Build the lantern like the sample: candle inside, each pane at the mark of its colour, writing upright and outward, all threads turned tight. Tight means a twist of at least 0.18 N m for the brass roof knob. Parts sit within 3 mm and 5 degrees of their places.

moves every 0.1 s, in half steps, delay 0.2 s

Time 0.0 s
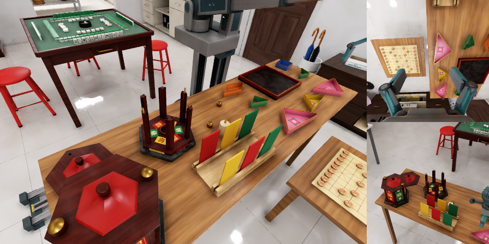C544 R640559380500600500439500579096e627509401

hold
B504500494
B512500480
B524500461
B533501446
B538502439
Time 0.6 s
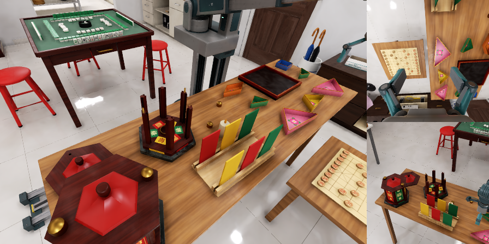C544 R630559375500600500442500581096e622509397

B537504441
B531505450
B521504465
B509502484
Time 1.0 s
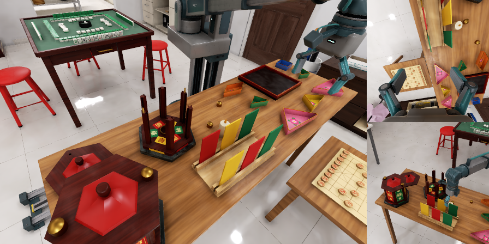C544 R581559351500600500456500590096e579509376

hold
hold
hold
hold
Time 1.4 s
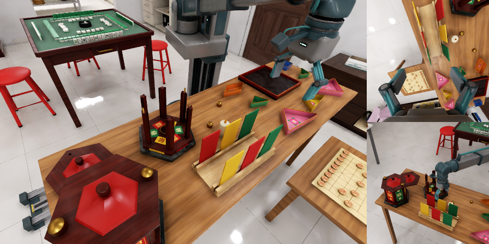C544 R569559346500600500460500592096e561509369

hold
hold
hold
R491508512500500500470
R482518526500498500500
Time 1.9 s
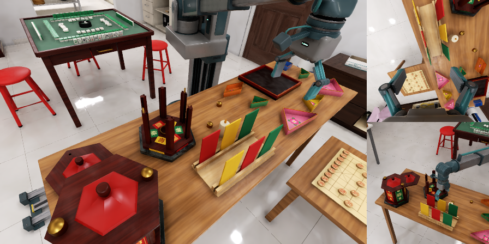C544 R569559346500600500460500592096e562509369

R465532549500496500500
R450546570500492500500
R438558590500488500500
R429568602500486500500
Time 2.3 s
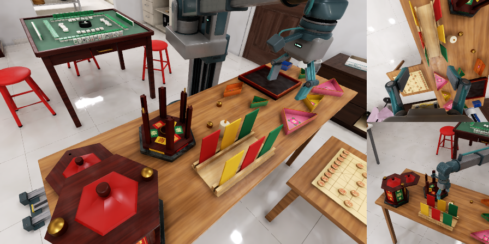C544 R566561350500600500459500591078e560511373

R426580604500484500500
R428590600500482500500
R440606586500480500500
R452622569500480500500
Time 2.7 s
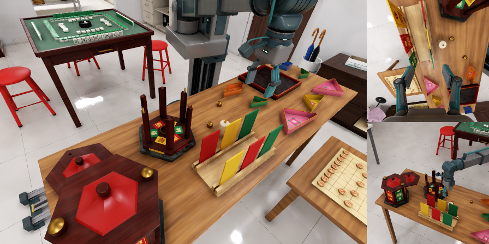C544 R555572365500600500453500588066e549521389

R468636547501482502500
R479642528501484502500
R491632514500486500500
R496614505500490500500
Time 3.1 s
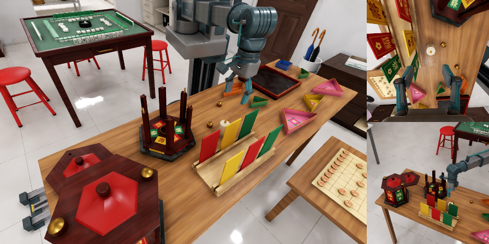C544 R547591378500600500443500583066e541538402

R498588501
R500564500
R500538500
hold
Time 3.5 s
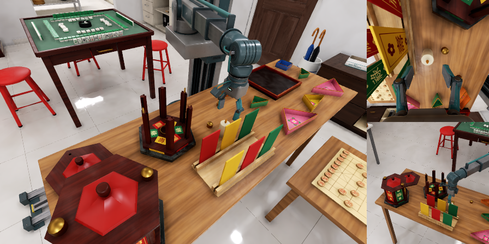C544 R545611379500600500438500579066e540555404

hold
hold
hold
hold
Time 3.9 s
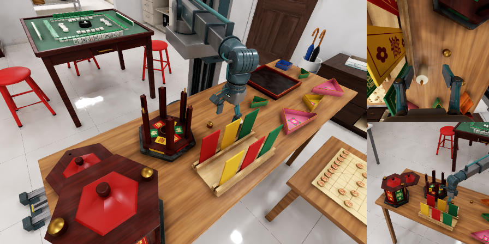C544 R545616379500600500438500579066e540559404

hold
R500484500500488500500
R503466500498472501500
R507446502497446502500
R515438506495424504500
R526438511495408504500
R536448515495400504500
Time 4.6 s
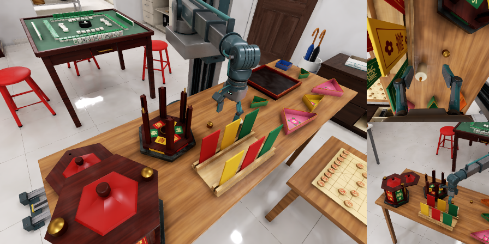C544 R546612379499600499428500570066e541556404

R547464519494396502500
R554482522493394500500
R551506521493394500500
R540526517494396499500
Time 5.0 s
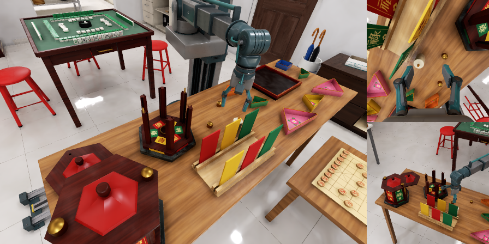C544 R551602382499600496403500523066e545548408

R528548511493402498500
R518564507495412496500
R510568503496440498500
R504560502499466498500
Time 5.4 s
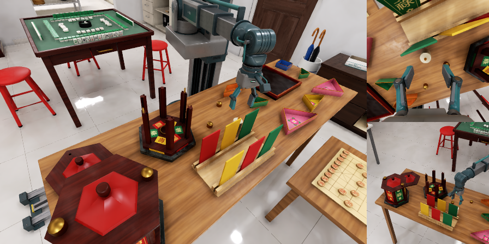C544 R558605385503600493407500464066e550550413

R501538502
R500518500
hold
hold
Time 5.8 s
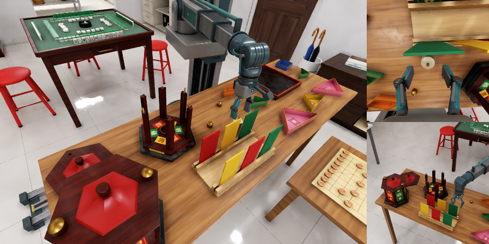C544 R560615385506600492420500441066e549559413

hold
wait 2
R500514500
R500530500
R500548500
